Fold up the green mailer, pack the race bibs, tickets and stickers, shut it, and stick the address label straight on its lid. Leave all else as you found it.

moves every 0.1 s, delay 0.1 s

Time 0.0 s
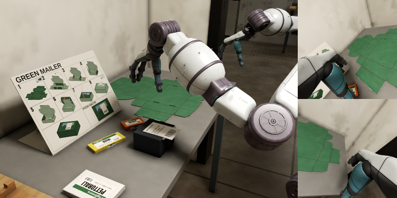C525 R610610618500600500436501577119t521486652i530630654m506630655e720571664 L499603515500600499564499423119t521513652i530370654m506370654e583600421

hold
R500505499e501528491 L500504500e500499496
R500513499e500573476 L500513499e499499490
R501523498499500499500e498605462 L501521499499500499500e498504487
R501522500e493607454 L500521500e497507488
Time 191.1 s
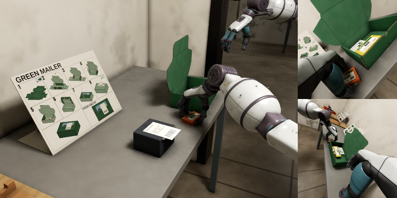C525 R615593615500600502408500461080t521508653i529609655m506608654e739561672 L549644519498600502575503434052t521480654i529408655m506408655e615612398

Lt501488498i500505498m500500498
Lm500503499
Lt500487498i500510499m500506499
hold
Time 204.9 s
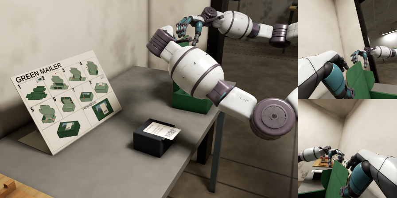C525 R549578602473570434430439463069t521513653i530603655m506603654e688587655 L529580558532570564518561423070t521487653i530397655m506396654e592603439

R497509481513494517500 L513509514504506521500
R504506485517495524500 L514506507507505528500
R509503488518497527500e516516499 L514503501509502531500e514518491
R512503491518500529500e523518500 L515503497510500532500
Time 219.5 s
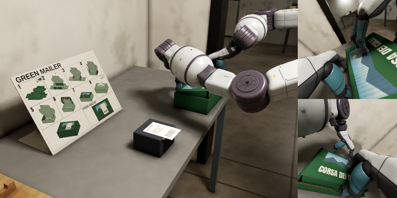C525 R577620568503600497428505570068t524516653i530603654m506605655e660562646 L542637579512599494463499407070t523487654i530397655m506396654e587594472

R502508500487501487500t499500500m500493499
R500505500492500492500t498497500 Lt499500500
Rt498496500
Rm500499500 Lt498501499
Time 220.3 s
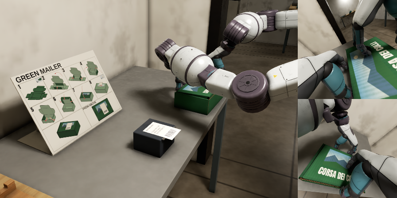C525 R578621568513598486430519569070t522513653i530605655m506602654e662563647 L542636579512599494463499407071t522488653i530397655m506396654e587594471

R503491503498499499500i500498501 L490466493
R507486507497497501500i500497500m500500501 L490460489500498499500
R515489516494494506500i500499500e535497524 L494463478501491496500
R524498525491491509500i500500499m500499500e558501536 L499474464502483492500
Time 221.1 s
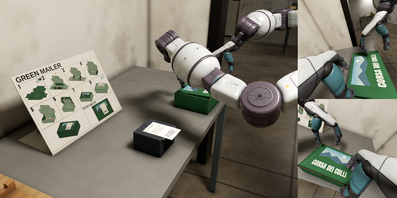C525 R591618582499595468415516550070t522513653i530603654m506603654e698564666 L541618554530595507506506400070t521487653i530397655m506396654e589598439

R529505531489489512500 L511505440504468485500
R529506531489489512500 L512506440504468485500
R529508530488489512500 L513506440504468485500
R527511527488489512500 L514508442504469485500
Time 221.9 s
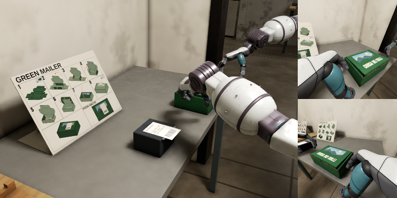C525 R608628596486583445403501526070t522513653i530603654m506603654e742561672 L555627518540582540570500429070t521487653i530397655m506396654e618605388

R498523491e491509499 L521529500500500499500
R498519491e491509499 L520526501
R498513491 L516518503
R497508493 L509510505
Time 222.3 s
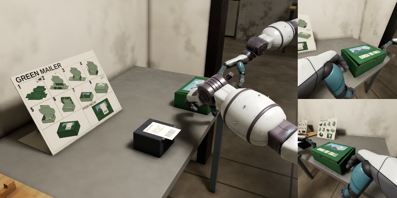C525 R608636593487582445403502526070t522513653i530603654m506603654e738565671 L563637518541582540570500429070t521487653i530397655m506396654e623607385

L503504505
hold
hold
hold
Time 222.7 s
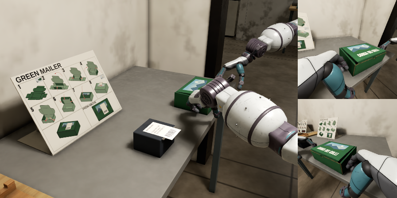C525 R607637592487582445403502526070t522513653i530603654m506603654e737566671 L563638520541582540570500429070t521487653i530397655m506396654e623608386

R499500498 L502500503
R497500497 L503500506
R496500496 L504500507
R497500496 L503500506
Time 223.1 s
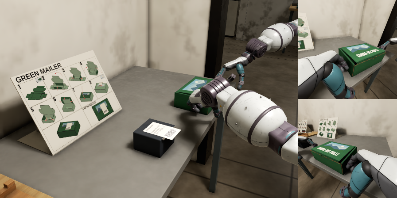C525 R606636591487582445403502526069t522513653i530602654m506603654e736566671 L564638521541582540570500429070t521487653i529397655m506396654e622609387

R498500497
hold
Ri501502501 Li502498500
hold
Ri501503501
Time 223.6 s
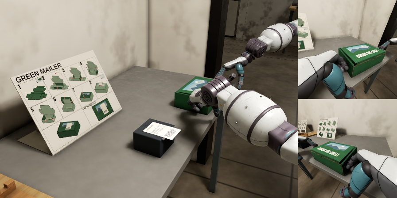C525 R606636591486582445404502527069t522513653i529601655m506603654e736567671 L564638522541582541571500429069t521487653i529398654m506396654e622609387

R499501497i502504500 L502501502i502497500
R498500497500499500500 L501500503i503497500
R492497501i502505500 L496497507
R485493505 L489493511
R479489509i502506500 L482489514i503496501
R476487511i503506500 L479487516i504495501
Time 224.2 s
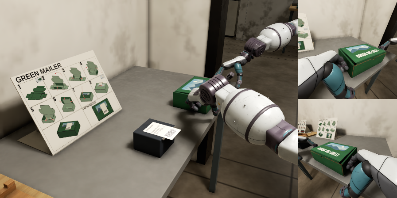C525 R602635593486583445404502527069t522513653i529601655m506603654e733566671 L561636524541582540571499430069t521487653i529399654m506396654e619610391

R477484510i503506500 L481483516
R479481508i503506500 L483481515
R482478507 L485478513i504496500
R482477506i504506500e487491501 L486476513
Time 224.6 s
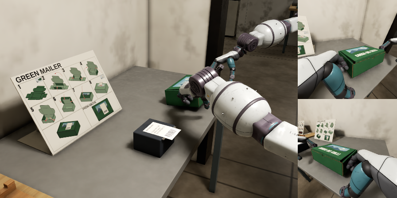C525 R594628598487583445404502527069t522513653i529602654m506603654e728565671 L552630529541582540571499430070t521487653i529398655m506396654e612609398

R481477507e487490501 L485476514
R480479508i504506501 L484478515i504495500
R480482507 L484481515
R480484507 L485484515
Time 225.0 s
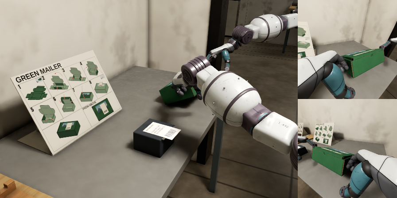C525 R587619603486583445404502527070t522513653i530604655m506603654e724561671 L545621533541582540571499430070t521487653i530397655m506396654e606606405

R481488506i504505500 L486487514
R484491505 L489490512
R489495501i504504500 L494494509
hold
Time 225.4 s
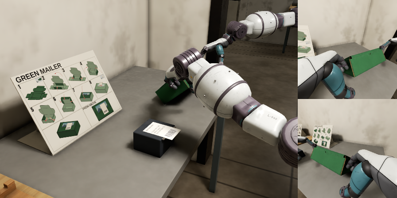C525 R580615607486583445404502527070t522513653i530604655m506603654e720561671 L539616537541582540571499430070t521487653i530397654m506396654e602605411

hold
hold
R491498501 L495497508
R484497505 L488496513
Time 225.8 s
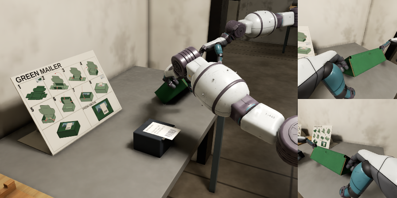C525 R580614607486583445404502527070t522513653i530603655m506603654e719561671 L538616537540582541571499430070t521487653i530397654m506396654e602605412

R484498505 L488496513
R490500501 L494499509i504496501
R497501497 L501500505
R503502493 L507502501
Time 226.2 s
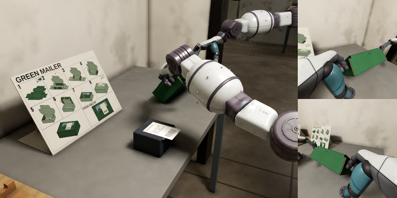C525 R575613610486582445404502527069t522513653i531602655m506603654e716561671 L533615540541582541571499430070t521487653i530397654m506396654e599604416

R511507488i502507500e505499501 L516506496
R519511484e512499502 L523510492
R524515481e514502501 L528515489
R525519480e515505501 L529519488
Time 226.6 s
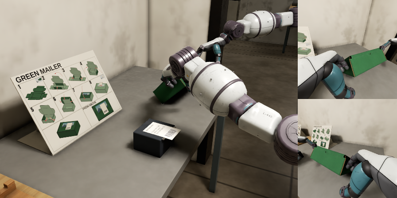C525 R579616607486583445404502527070t522513653i530603655m506603654e719561671 L537617537540582541572500430070t521487653i530397655m506396654e602605412

R524523480e513506500 L528523488
R522526482 L526527489i503496499
R518525484 L522526491
R515526486 L519527494
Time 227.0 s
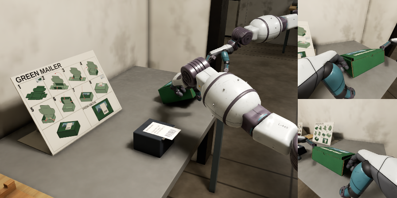C525 R590625601486583446404502527070t522513653i529604654m506603654e727564671 L548627531540582541572500430071t521487653i530396655m506396654e612609400

R511523488 L515524496e511505490
R508521490 L512521497
R505516492i503504501 L509517499
R503511493 L507513501i502497501
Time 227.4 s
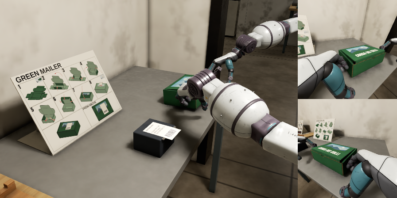C525 R595634598486583445404502527070t522513653i529604654m506603654e729567671 L553636528540582541571500430071t521487653i530396654m506396654e616611397

R501506495i503503501 L505507502
R500503496 L504503502i502498501
R502501500 L501502498
R504498505i503501500 L497499494
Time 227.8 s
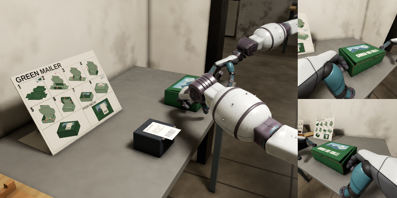C525 R595636598486583445404501527071t522513653i530605655m506603654e729567671 L554637528540582541571500430071t521487653i530395655m506396654e616611396

R504488506 L495489492
R502477505i500498499 L495476491i499501500
R501466502i498497499e503484503 L496464489499502502500i498502499
R499461499501501499500e500483503 L498459485497503504500
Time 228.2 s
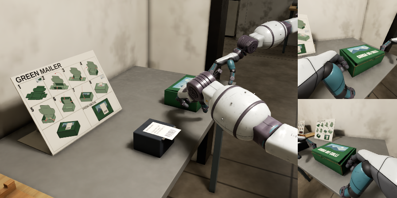C525 R597630600486582445403502526071t522513653i532605655m506603654e732563672 L552632525541582541570500429071t521487653i532394655m506396654e615607394

R492464487504504494500i498499500 L505456478494507509500i499502500
R484473474508508489500 L513457472490510514500
R477484461512512486500 L518459468488513518500
R473491456514514485500e415504486 L519461467487514519500
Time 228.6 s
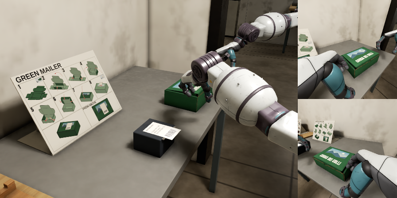C525 R593617594491587452406509533070t522513653i530604655m506603654e718562671 L555614515531591528562503422070t521487653i530397655m506396654e612595386

R472494454514514484500e406500478 L520462467487514519500
R472494456514514484500e404496470 L520463468487514518500
R473494456514514484500e404492461 L518468473489512516500
R473496456514513484500e408490454 L514477479492509512500
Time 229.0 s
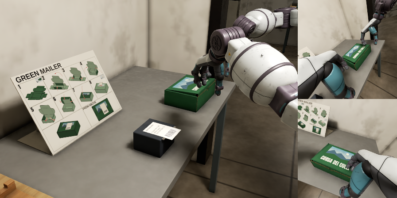C525 R584615579501594467416519551070t522513653i530604655m506603654e690561664 L561601502511599509547502412070t521487653i530397655m506396654e613584378

R476497461512511486500e422489454 L508487487495505507500
R480498469510509489500e440491459
R488499482507506494500 L501499500
R495499493
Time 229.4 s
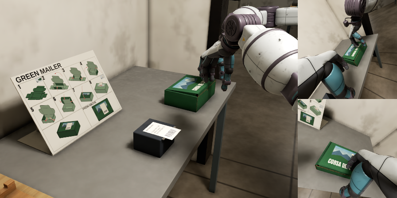C525 R575614563517597482431525568070t522513653i530604655m506603654e656557644 L564595496500600500539500408070t521487653i530397655m506396654e614578374

R500500500
R501500500500500500500
hold
hold
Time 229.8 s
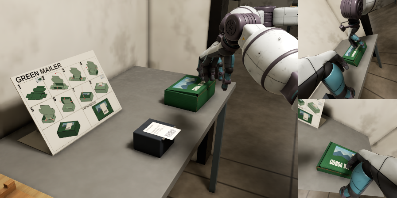C525 R575614563517597483432524569070t522513653i530604655m506603654e655557643 L565595497500600500539500408070t521487653i530397655m506396654e614578374

L499501499
R499500499
L500500500
R500500500
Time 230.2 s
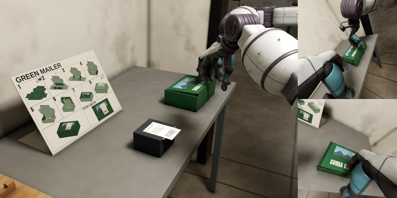C525 R574614562517597483432524569070t522513653i530604655m506603654e655557643 L564595496500600500539500408070t521487653i530397655m506396654e614578374

hold
hold
R499507500
R498513501
R498516501
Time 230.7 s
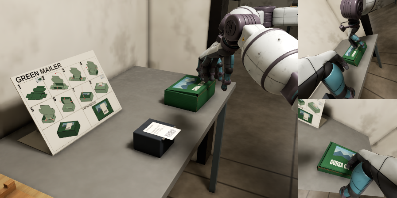C525 R574616562517597483432524569070t522513653i530604655m506603654e655559643 L565595496500600500539500408070t521487653i530397655m506396654e614578374

R499514500
R500512500
R500509500
R500507500
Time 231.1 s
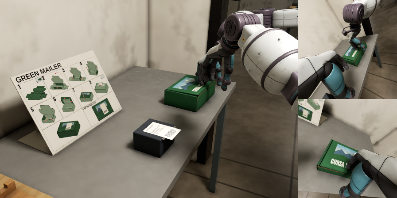C525 R574621563517597483432524569070t522513653i530603655m506603654e655561642 L564595496500600500539500408070t521487653i530397655m506396654e614578374

R500506500
hold
hold
hold
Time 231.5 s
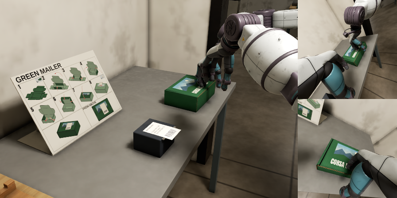C525 R574622563517597484432524569070t522513653i530603655m506603654e655562642 L565595496500600500539500408070t521487653i530397655m506396654e614578374

R500503500
R500504500e500498500
hold
R500504499
L499501500
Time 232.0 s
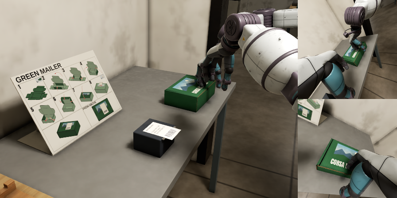C525 R573623563516597484432523570069t522513653i529602654m506603654e655561642 L565595496500600500539500408070t521487653i530397655m506396654e614578374

hold
Ri501501500
hold
R501502500i501502500 Lt500498500i500501500m500501500
R501493501 Lt500495500i500505500m500505500
R502481503499498499500 Lt500491500i500508500m500508500
R508469511500494500500 Lt500489500i500511500m500511500
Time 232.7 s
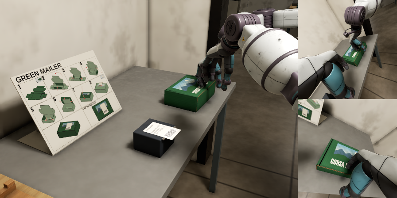C525 R574621563517597484432523570070t522513653i530604654m506603654e656560643 L564595496500600500539500408065t521484653i530400655m506399654e614578374

R516466520500488502500i500499500 Lt500489500i500511500m500511500
R524472531501481503500e542480535 Lt500490500i500511500m500511500
R529480538501475504500e555484539 Lt500491500i500506500m500510500
R532484541501473505500e566489540 Lt500497500i500506500m500505500
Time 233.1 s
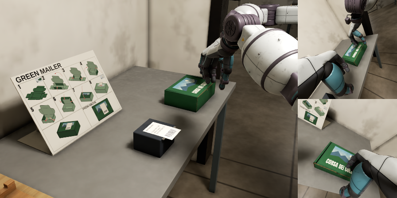C525 R581609572516598488419520555070t522513653i530603654m506603654e671553655 L564595496500600501539500408038t521472653i530413655m506413654e614578373

R533485541500473505500e570491536 Lt500498500m500503500
R533485541501473505500e573490532 Lt500499499i500503499
R533485542501472505500e576492527 Lt501488497i500509498m500505499
R532484542501472505500e575491521 Lt500498500i500501500m500501500
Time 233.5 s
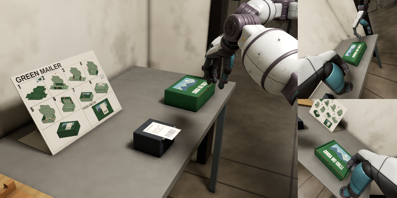C525 R594603589512599496403513520070t522513653i530603654m506603654e700549668 L564595496500600501539500408030t522468653i530418654m506417654e614578373

R533485542500472504500e574491516 Lt500496500i500503500m500501500
R533485542500473505500e571491510 Lt499504502i500496501m500498501
R532485541500474505500e568493506
R527487535500478504500e553494502
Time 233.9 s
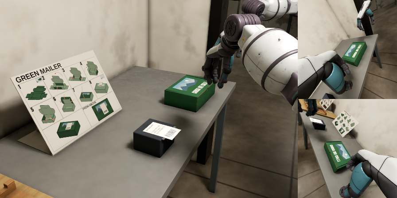C525 R605598604506600500401506486070t522513653i530603654m506603654e722546673 L564595496500600501539500408024t522464653i530421654m506419654e614578373

R520490526500483503500e538495500 Lt500501500
R510496514500490501500
R502498506
hold
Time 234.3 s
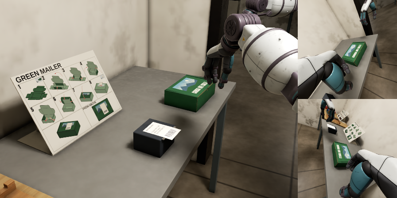C525 R614593615501600502408501461070t522513653i530603654m506603654e739545673 L565595496500600500539500408028t521466653i530418655m506418655e614578373

hold
hold
hold
R501500500 L501499500
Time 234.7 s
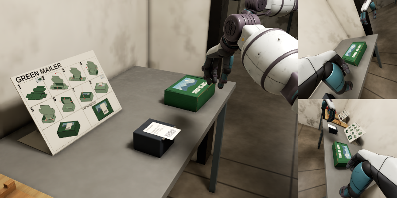C525 R613593615501600501408502461070t522513653i530603654m506603654e739545673 L564595496500600500539500408028t521466653i530418655m506418655e614578374

R502500501 L501499501
hold
hold
hold
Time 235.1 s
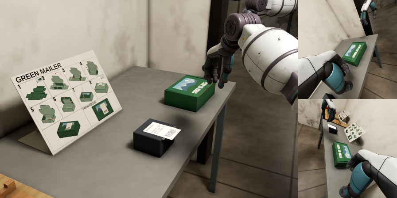C525 R614593615501600501408502461070t522513653i530603654m506603654e739544673 L565595496500600500539500408028t521466653i530418655m506418655e614578374

B499502499
B498507495
B496514488
B494522481
B493529476
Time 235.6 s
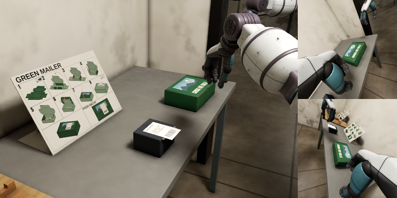C525 R616594614501600501407502463070t522513653i530603654m506603654e744544668 L564595497500600500537500407028t521466653i530418655m506418655e610578372

B492533473
B492534472
B492533473
B493529476
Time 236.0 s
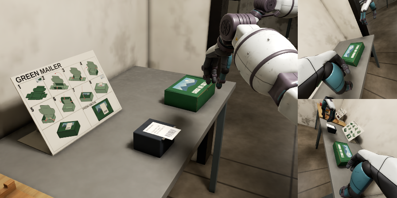C525 R623593608501600501405502470070t522513653i530603654m506603654e754544653 L562595495500600500530500405028t521466653i530418655m506418655e598578368

B494523481
B496515487
B498507494
L501500502
